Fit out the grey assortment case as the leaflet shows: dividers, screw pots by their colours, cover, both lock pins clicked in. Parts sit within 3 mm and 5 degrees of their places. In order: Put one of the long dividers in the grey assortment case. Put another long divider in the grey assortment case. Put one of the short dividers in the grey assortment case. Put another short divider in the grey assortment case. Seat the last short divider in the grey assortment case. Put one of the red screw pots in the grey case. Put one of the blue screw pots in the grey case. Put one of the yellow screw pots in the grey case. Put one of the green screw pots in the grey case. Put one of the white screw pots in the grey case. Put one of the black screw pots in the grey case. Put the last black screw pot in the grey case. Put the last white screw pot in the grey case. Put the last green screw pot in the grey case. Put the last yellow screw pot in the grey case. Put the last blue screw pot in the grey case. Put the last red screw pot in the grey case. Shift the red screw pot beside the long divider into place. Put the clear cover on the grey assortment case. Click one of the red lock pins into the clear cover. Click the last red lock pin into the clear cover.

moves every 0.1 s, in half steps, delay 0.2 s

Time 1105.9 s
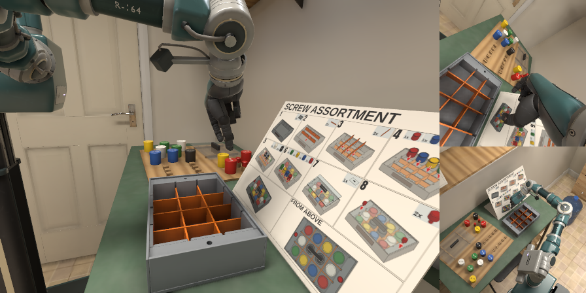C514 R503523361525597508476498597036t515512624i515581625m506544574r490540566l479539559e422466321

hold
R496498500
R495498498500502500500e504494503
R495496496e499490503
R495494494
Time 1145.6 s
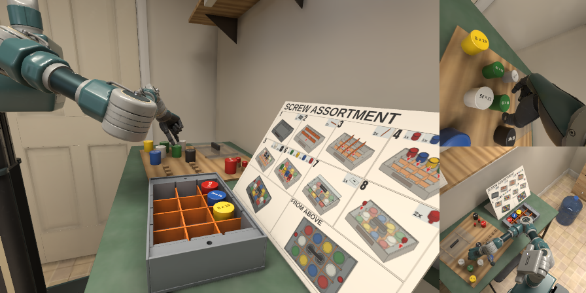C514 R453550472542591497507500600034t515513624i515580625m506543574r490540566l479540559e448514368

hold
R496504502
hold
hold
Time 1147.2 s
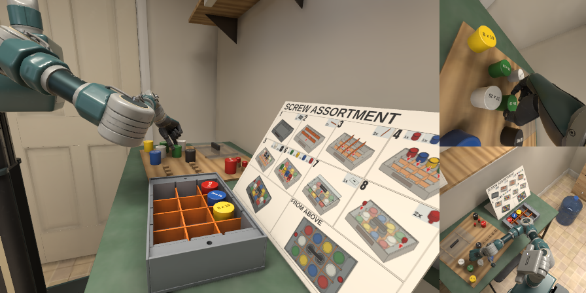C514 R453555472542591497507500600022t515520624i515572625m506543572r490540564l479540558e447516368

R499446498m500500497r500500497l501501498
R503422487500502500500m500500497r500500497l501501498
R510416470m500500497r500500497l500501498
R522436442500506500500
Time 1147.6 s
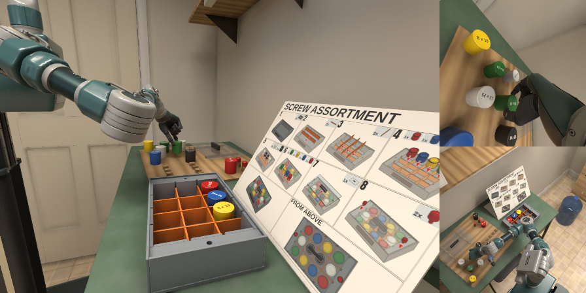C514 R453546471542591497507500600022t515521624i515571625m506543568r490540561l479541555e449511367

R531464415500508500500m500500497r500501497l500500498
R537488400500510500500
R538496398500510500500m500501498l500501498e455460393
R536500399498510501500
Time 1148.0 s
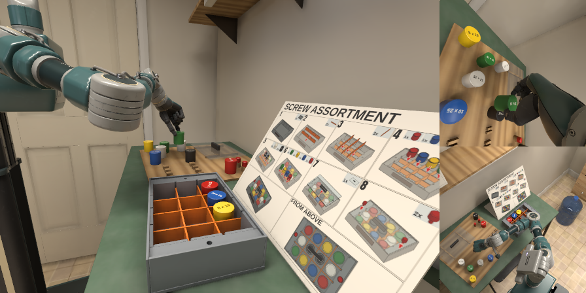C514 R459537455542591496512499599022t515521624i515571625m506543565r491540557l479541553e445504351

R537498400498510501500m500501499r499501499
R535500401498508501500
R537500400500508500500
R536500399500510500500m500501499r500502499
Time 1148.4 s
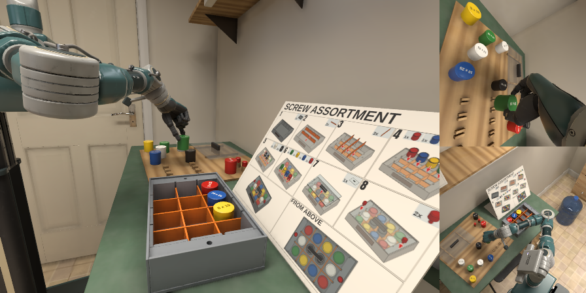C514 R468537434541591492519500598022t515521624i515571625m506544563r490541556l478542551e434495332

R536498399500510500500
R537498400500510500500
R539498400500510500500
R537500400498510501500
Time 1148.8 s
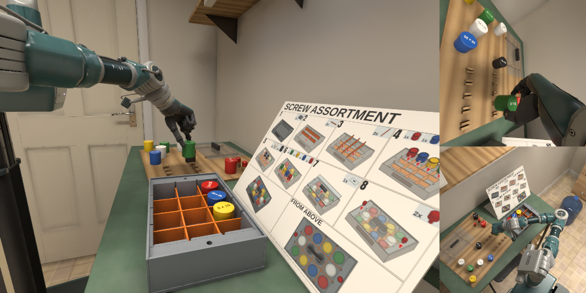C514 R476537412540591490525499597023t515521624i515571625m506545563r490543556l478542551e419486318

R537500400498510501500
R537498400500510500500
R538498398499510498500
R536500399499508498500
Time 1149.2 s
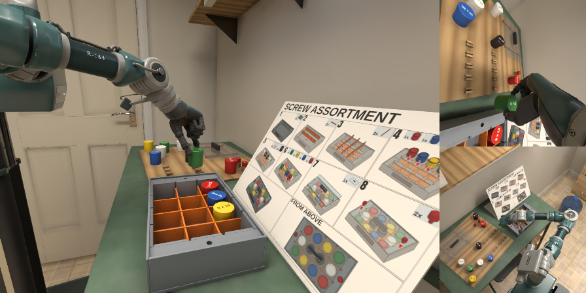C514 R485537391539591487532500595023t515521624i515571625m506545562r490543556l478542551e408477312

R537500400500508500500
R537498400500510500500e476490492
R537498400500510500500
R537498400500510500500
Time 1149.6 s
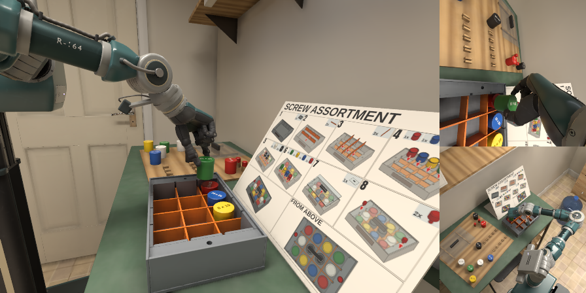C514 R493537370539591484538500592023t515521624i515571625m506545562r490543556l478542551e401473309

R537500400500508500500
R537500400499508498500
R536502403497508499500
R528508423497508499500
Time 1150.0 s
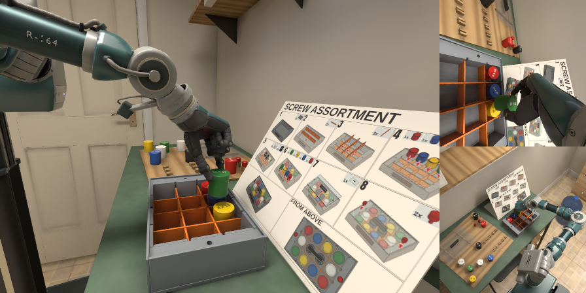C514 R501537348538591482544499590023t515521624i515571625m506545562r490543556l478542551e399472308

R520512447500506500500
R509508473
hold
hold
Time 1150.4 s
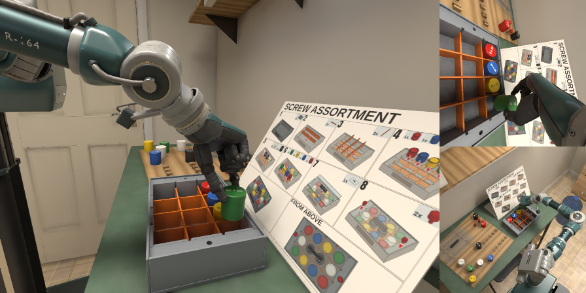C514 R507540336537591481548500588023t515521624i515571625m506545562r490543556l478542551e401474309

hold
hold
hold
R497510504499500498500
R497524504498500496500
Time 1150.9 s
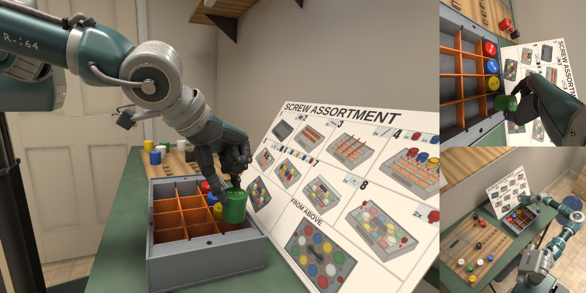C514 R506540335537591480548500588023t515521624i515571625m506545562r490543556l478542551e401474309

R497540504
R496548502
R496546502
R497540504501500497500
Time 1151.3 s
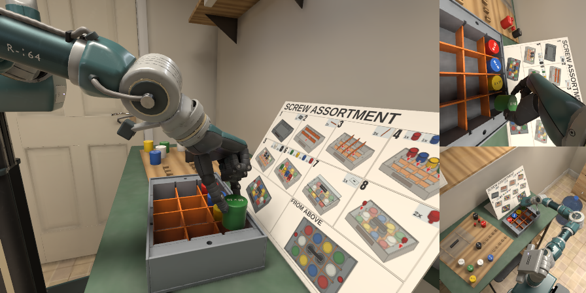C514 R507546336538590480548500588023t515521624i515571625m506545562r490543556l478542551e402475309

R496530502
R496520502
hold
hold
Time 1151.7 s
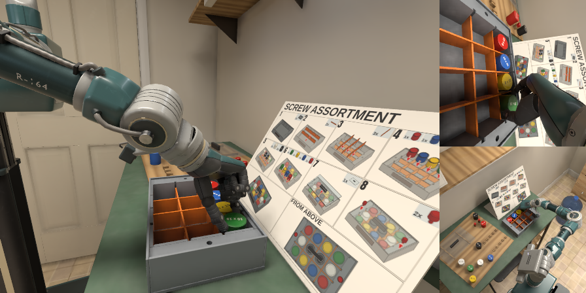C514 R507554336539590480548499588023t515521624i515571625m506545562r490543556l478542551e404476310

R496498502
hold
Rt502514497i502486497
Rt501505499i501495499
Rt500499500i500501500
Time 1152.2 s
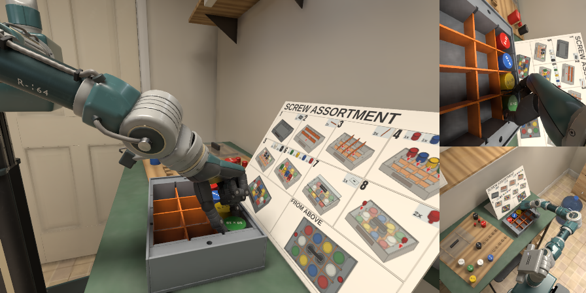C514 R507555336539590480548499588023t515521624i515571625m506545562r490543556l478542551e404477310

Rt500499500i500501500
Rt500498500i500501500
Rt500497500i500502500
Rt501496500i500503500
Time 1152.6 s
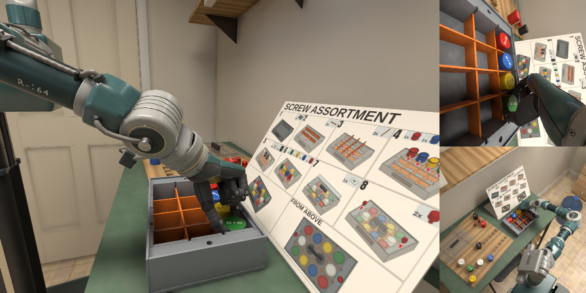C514 R507555336539590480548499588025t515519624i515574625m506545562r490543556l478542551e404477310

Rt501496500
Rt501496500i500503500
Rt501495500
R496496502
R496472505
R493448513501500502500t502496501i500502500
R485440546502502504500t500500501m500499503r500498502l500499502
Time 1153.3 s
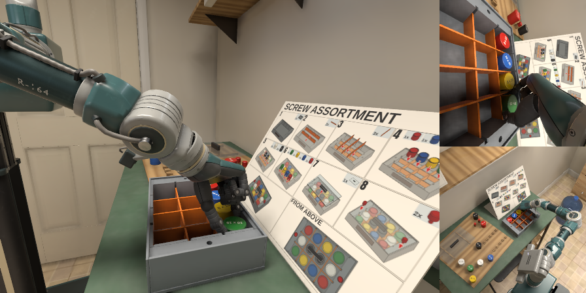C514 R507554336539590480548499588030t514516624i515577625m506545562r490543556l478542551e404476310

R476454580501504506500t500503500i500499500m500498507r500499504
R469472603502504508500i500499500m500498507r500497505l501498505
R465486608504506507500m500499507r500499506l500499504
R464494610505506506500m500500505l500500503
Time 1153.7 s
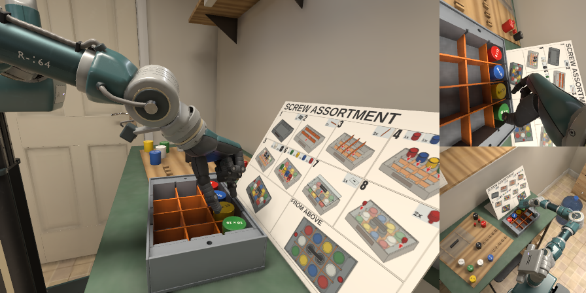C514 R503544347536591480549500587031t515515625i515577625m506544567r490541558l478541553e402473309

R464498610505504506500r500500504l500500502
R465498612504504507500m500501502
R464498610504506507500r500500502l500500501
R464498610505506506500m500500501l500500501
